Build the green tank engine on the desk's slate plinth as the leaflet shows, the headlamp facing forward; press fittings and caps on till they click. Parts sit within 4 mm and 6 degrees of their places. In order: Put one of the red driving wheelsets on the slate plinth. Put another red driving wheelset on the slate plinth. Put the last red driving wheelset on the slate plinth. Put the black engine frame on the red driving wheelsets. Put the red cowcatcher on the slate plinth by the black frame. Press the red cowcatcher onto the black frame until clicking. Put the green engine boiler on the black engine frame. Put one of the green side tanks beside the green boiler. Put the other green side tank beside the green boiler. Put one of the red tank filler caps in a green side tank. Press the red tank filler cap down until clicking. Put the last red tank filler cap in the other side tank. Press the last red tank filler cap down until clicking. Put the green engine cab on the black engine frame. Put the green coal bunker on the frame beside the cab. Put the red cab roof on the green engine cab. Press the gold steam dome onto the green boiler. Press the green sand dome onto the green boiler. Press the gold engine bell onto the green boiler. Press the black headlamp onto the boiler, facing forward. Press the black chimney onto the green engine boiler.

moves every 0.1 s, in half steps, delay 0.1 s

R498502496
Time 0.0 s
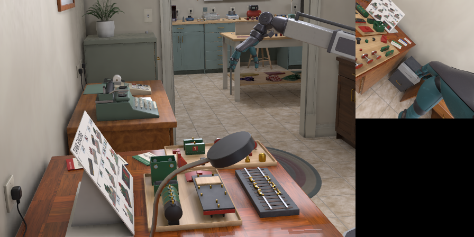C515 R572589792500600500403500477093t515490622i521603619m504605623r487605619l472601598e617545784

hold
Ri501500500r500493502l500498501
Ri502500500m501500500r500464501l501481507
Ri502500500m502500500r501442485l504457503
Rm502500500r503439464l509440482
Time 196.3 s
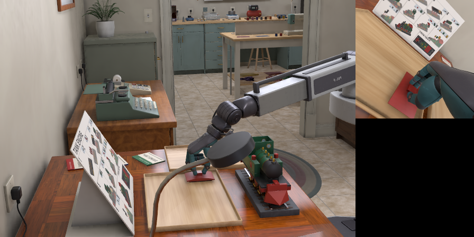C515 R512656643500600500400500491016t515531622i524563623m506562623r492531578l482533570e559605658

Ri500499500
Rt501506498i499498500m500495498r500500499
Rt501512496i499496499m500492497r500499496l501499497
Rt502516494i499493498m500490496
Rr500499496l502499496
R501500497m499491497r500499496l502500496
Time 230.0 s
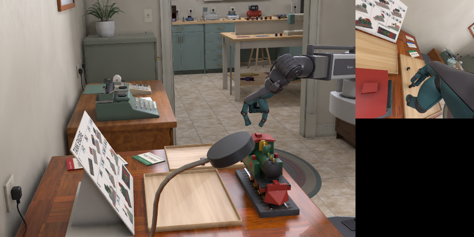C515 R561618656500600499415500553032t515524622i524571623m506571623r492531578l482532570e604571656

R495582579502534499500
R495582579502532499500
R493582575502532499500
R495582561502526499500
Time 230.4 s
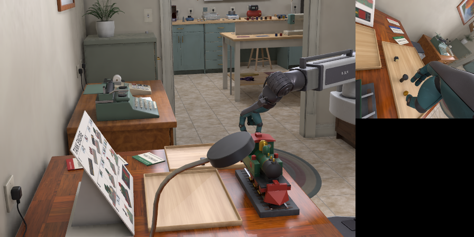C515 R561635673500600499431500573032t515524622i524571623m506571623r492531578l482532570e601584666

R496578545502520499500
R498562523
R498546505502504499500
R499528498
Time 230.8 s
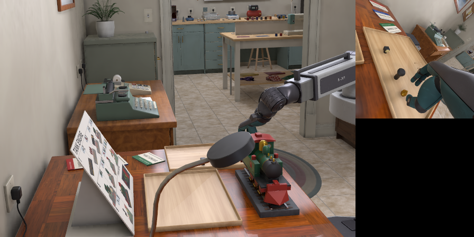C515 R560649682500600500440500580032t515524622i524571623m506571623r492531578l482532570e599597672

hold
hold
hold
R499514498
R499524498
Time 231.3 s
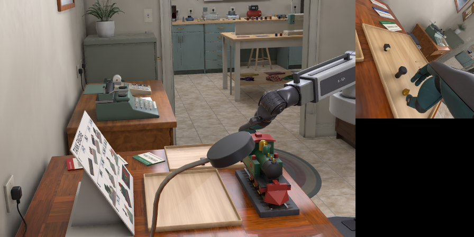C515 R560651682500600500441500581032t515524622i524571623m506571623r492531578l482532570e598599672

R499528498
R499526498
R499524498
R499520498
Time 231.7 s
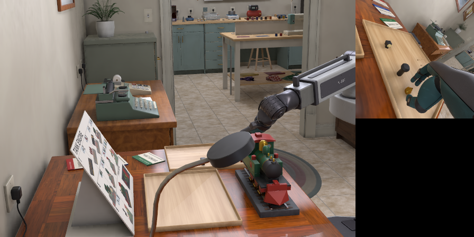C515 R560655682500600500441500581032t515524622i524571623m506571623r492531578l482532570e598603672

R499516498
R498512496
hold
hold
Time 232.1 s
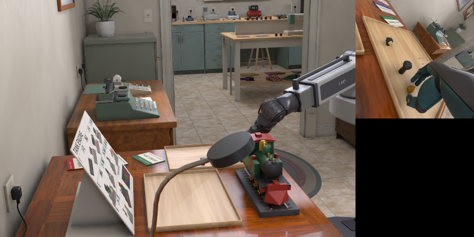C515 R560659682500600500441500581032t515524622i524571623m506571623r492531578l482532570e598605672

hold
Rt500503500i500498500m500496500
Rt500504500i500497500m500494500
Rt500504500i500497500
Rt500504500i500497500m500494500
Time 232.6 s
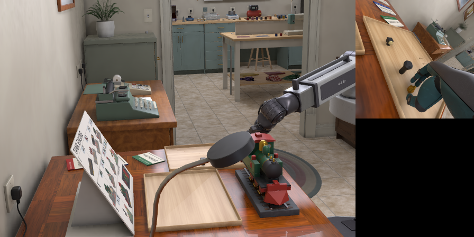C515 R560659682500600500441500581026t515527622i524569623m506567623r492531578l482532570e598606672

Rt500504500i500497500m500494500
Ri500497500m500494499
Rt500504500i500496500m500495499
Rt500504500i500496500m500497500
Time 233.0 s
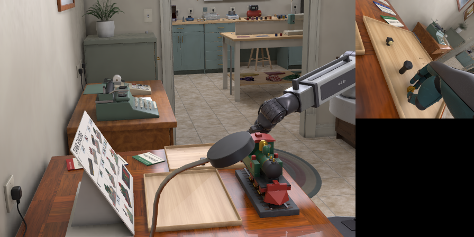C515 R560659682500600500441500581016t515531622i524565623m506560623r492531578l482532570e598606672

Rt500504500i500496500
Rt500499500i500496499m500501500
Ri500496499
hold
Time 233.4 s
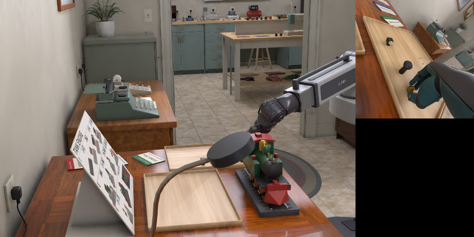C515 R560659682500600500441500581011t515533622i524561623m506558623r492531578l482532570e598605672

Ri500499500
hold
hold
Ri500498499
Rt501505499i500501500m500499499
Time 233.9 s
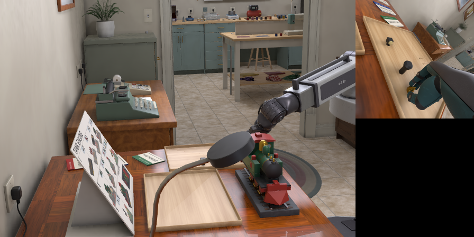C515 R560659682500600500441500581012t515532622i524559622m506559623r492531578l482532570e598605672

Rt501509498i499499500m500497499r500499496l501500498
R499496498t501508498l501499496
R499482498t500505499r500499496
R499474498t500502499i500497499r500499496l501499496
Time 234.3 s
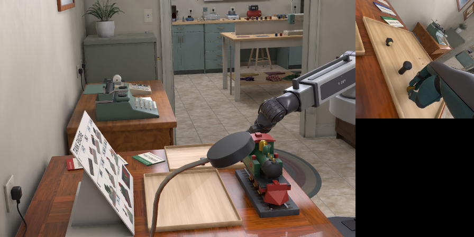C515 R560657682500600500441500581006t516537621i523559622m506557622r492530575l483532567e598605672

R499472498t500503499i500495499m500497499r500499496l501499496
R499480498t500505499i500495499m500496499r500499496
R499492498t500506498r500499496l501500496
Rt501507498i499496499r500499496l501500496
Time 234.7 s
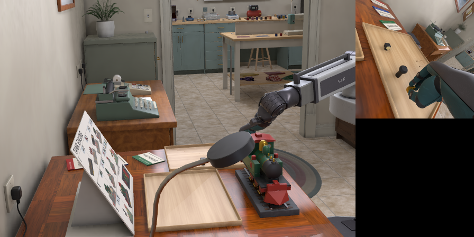C515 R560652682500600500441500581004t515537621i524557622m506556622r492529571l483530563e598600672

Rt501509497i499495498m500494498r500499496
Rr500499496l500500497
R498492496r500500496
R497472495500498500500t501509497i499495499m499494497
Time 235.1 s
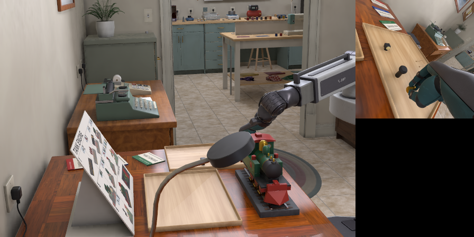C515 R560652682500600500441500581003t515538621i524556621m507556623r492528567l483530558e599600672

R499450480500494500500t501510497m499493497r500500497
R502434459502486499500r500501497
R503426438502478499500i499494498
R504426427500472500500i499497499
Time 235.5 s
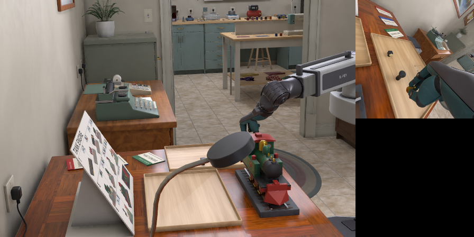C515 R561639676500600501435500576003t515538621i524556621m506556623r492529564l483531557e599591669

R503426420500470500500t501506498i499498500m500495498
R503428420500470500500t501505499m500496498r499500499
R503428420500472500500i499497499m499495497
R504428420501470502500t501505498l501500501
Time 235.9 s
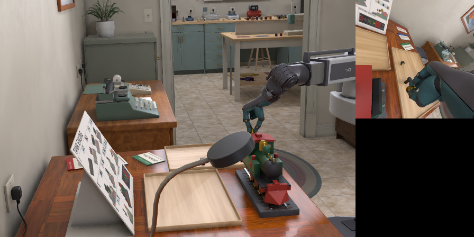C515 R562623660500600501420500561004t515537622i523557622m507556623r492529564l483531557e603578659

R504436413501468502500t501504499i500499500m500496498r500501500l501500502
R503450407500466500500t501505498i500498499m500495498r500501501l501500503
R504468402500464500500t501510496i499495499m500493497
R504486397500462500500t501512495i499494498m499492496r499500499l501500501
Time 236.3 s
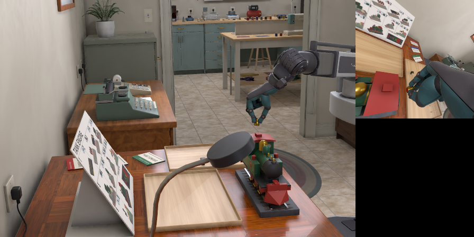C515 R562610644499600502410499543004t515537622i523557622m506556622r492529565l483530558e605566648

R504500397500462500500t501512495r499500498l501501499
R504506395498462501500t501511496
R504510397498462501500m500492496r500500497
R505512399498462501500m500491496
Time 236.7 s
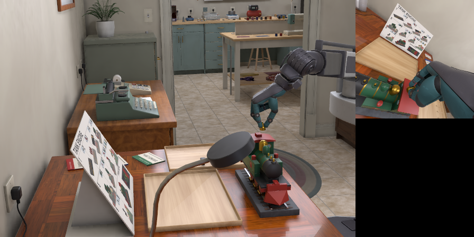C515 R564608620499600502401498513002t515539621i524556621m505555622r492530565l483531557e607565635

R504522411498466501500
R503538429498474501500
R501548453498482501500
R499546476
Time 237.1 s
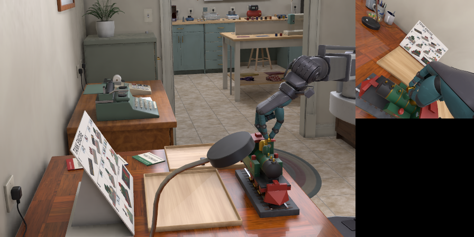C515 R565613603497600502400498491002t515538621i524556621m506555623r492529564l483531557e607568625

R498536492
R498518496500500500500
hold
hold
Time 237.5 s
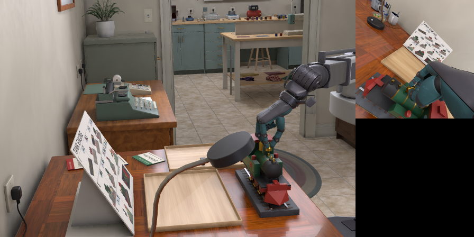C515 R565618601497600502401497489002t515538621i524556621m506555623r492529564l483531557e607573623

hold
R499508498502498499500
R499512498
R499512498502500499500t500511496m500490495
R498512496
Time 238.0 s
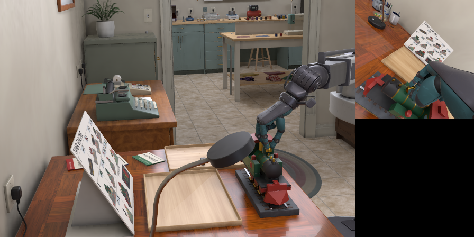C515 R565619601498600502401498488002t515538621i524556621m506555623r492529564l483531557e607574623

R498512496
R499512498
R499512498
R499512498
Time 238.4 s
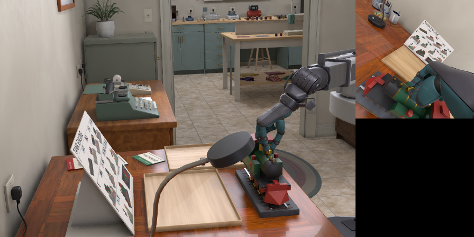C515 R565621601498600503401498489003t515538621i524556621m507556623r492529564l483531557e607575623

hold
hold
R498506496i499496499m498489494
R499498498
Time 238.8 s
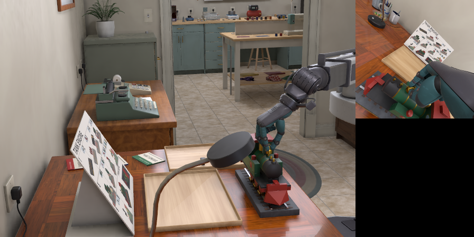C515 R565621601497600503401498489003t514538621i524556621m507556623r492529564l483531557e607575623

R499498498
Rt501507498i499499500m500492496l501500500
Rt500503499i500501500m500495498
Rt500502499m500497498r499500500l501500502
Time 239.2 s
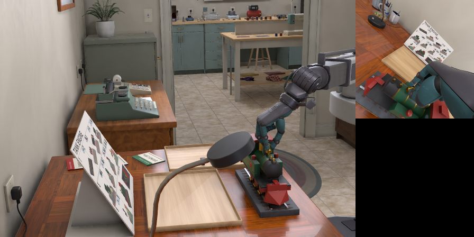C515 R565620601498600503401498489003t515538621i524556622m506555623r492529564l483531557e607575623

Rt500502499m500498498r499500502l501500504
R498506496502500499500r499500504l501500505
R498508496m500497499l501500505
R499506498502500499500t500504499i499498500m500495499
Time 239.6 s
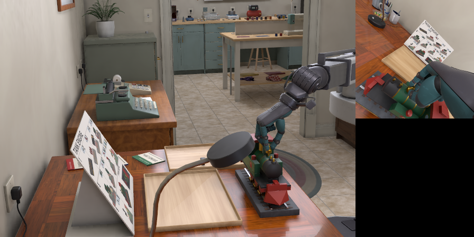C515 R565620601498600503401498489004t515537621i524557622m506556622r492529567l483531559e607575622

R499502498t501506498i499497499m500494498r500500498l501500500
R499504498r500500496l501500498
R499508498t501505499i500498500m500496498
R499510498t501506498m500495497
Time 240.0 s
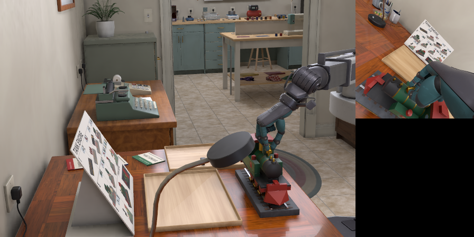C515 R565621601498600504401499489004t515537622i523557622m506555623r492529567l483531560e606575622

R498510496t501507497i499497499r500500497l501500499
R498510496t500506498i499498499
Rt500504499i500499500
Rt500505498i500497499m499494497
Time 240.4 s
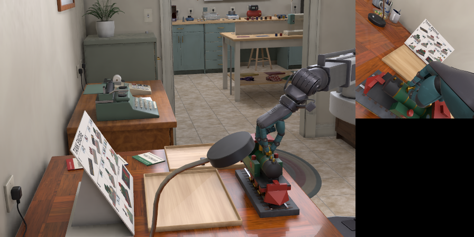C515 R565622601498600504401499489004t515537621i523557622m507556623r492529565l483530558e606576622

Rt501507498m499493497
Rt501508497i499497499
R499506498r499500498l501501500
R499510498
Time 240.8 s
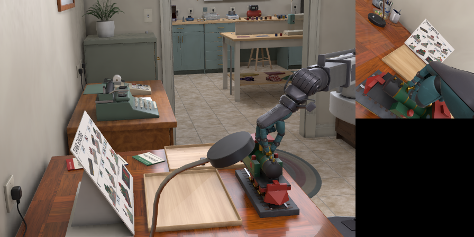C515 R565622601498600504401499489003t515538621i524557621m506556623r492529565l483530558e606576622

R499514498
R498514496
R498514496i499496499m499493496l501500500
R498518496t500509497i499495499m499492496
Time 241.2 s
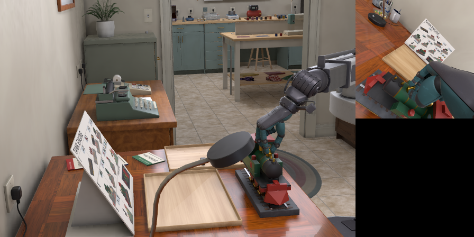C515 R565623601498600504401498489003t515538621i524557622m506555622r492529564l483531557e606577622

R499520498t501511497m500492496
R499522498t501511496i499495499
hold
Rt502513495m500494498
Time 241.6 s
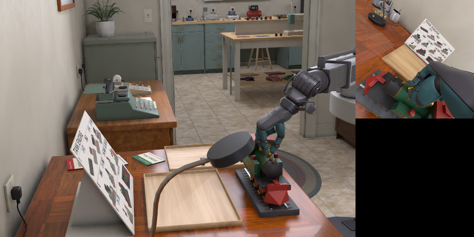C515 R565623601498600504401498489003t515538621i524556622m506555622r492529564l483531557e606578622

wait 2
R499514498
R499510498
R499504498
R499500498
hold
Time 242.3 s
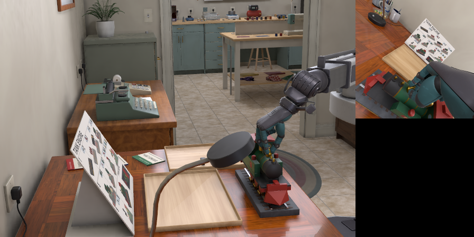C515 R565623601498600504401499489002t515538621i524557622m506555623r492529564l483531557e606577622

hold
Rt501510496m500495497r500500499
R498504496t500503499i500498500m500498499l501500500
Rt500499500i500501500m500501500r499500500l499500500
Rr499500500l500500501
Rt500499500i500501500m500501500r499500500l501500500
R499502498i500501500m500502500r501500500l501500500
R499484498t500497500i500503501m500504500
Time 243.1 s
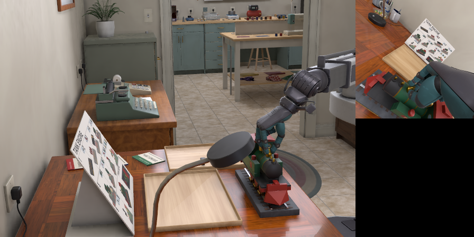C515 R565623601498600504401499489006t515536621i524558622m506556623r491529564l482531557e606577622

R499464498t500493500i499508501m500509500r500500503l500500502
R499456498t500492500i500508501m500510500r499501507l500500508
R499462498i500506500m500507500r499501506l501500508
R498478496l500501506
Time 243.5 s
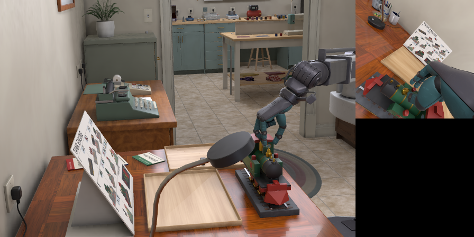C515 R565615601498600504401499489021t515530621i524566623m506566623r492530569l482530561e606571622

Rr500501503
Rr500501503l500501502
Rr500501503l500501503
Rr500501503
Rt500496502i500506501m500497499r500500502
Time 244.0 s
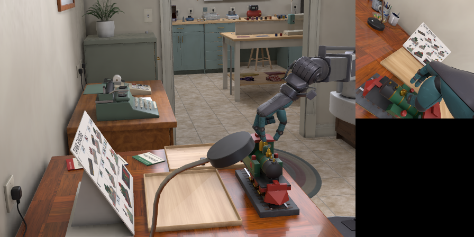C515 R565613601498600504401499489024t515528621i524567623m506567623r492531574l482531565e606568622

Rt500485503i498517501m499489494r500500502l501500501
Rt500472502i497528498m499476479r500500502l501500503
Rt500471499i494529495m500475471
Rt500476497i494520495m501483476l500501502
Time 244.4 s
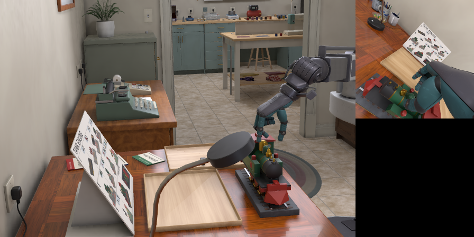C515 R565613601498600504401499489046t515508625i522589623m505549610r492531577l482532569e606568622

Rt500487498i495509497m501493487l500501502
Rt500494499m501497493
Rm500498494l500500501
R496502500t500502500i500499501
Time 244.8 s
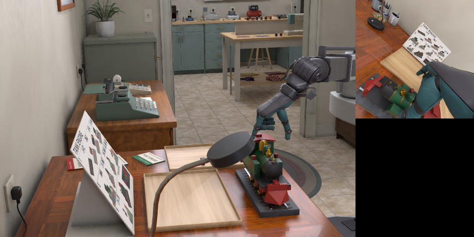C515 R565613601498600504401499489065t515491622i516603619m506537590r492532578l482532570e606568622

R489500510500494500500t500505500i500496502
R483500524500484500500t500509500i500493502
R473496540500476500500t500510500i499491503
R465494551500468500500t500511500i499490502
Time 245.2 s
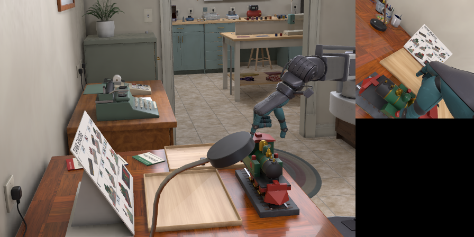C515 R563612604498600504401499483057t515496622i516599620m506536587r492532578l482532570e605568626

R461494555499464498500t500511500i500491502
R460496558499464498500t500510500i500491502
R458498559500464500500t500509500i500491501
R458502559498464501500i500490501
